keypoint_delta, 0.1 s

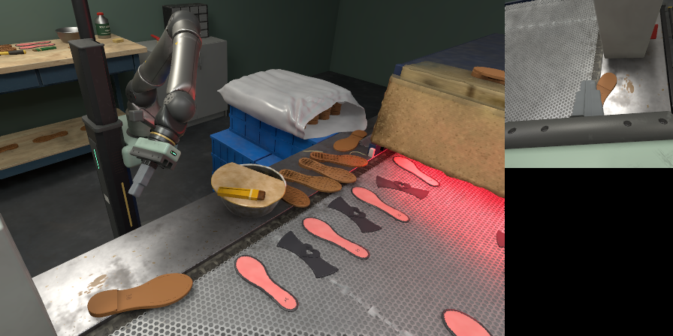R -250 451 610, -37 63 -68, -79 17 58, 0. Base. Camera 733, 1 53 85, 100 -3 0

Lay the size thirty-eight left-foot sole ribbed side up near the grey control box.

R504504499520496485476505518 B500500500
